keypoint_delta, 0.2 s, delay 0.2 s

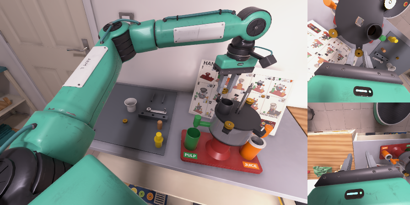R 603 205 81, 0 100 0, -99 0 11, 43. L 254 286 414, 0 100 1, -99 0 -13, 25. Base. Head 36 40. Camera 566, 0 64 76, 100 0 0

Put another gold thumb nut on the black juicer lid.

R500500500500500500500500500 L498502501510500500491500498 B500500500 E500500
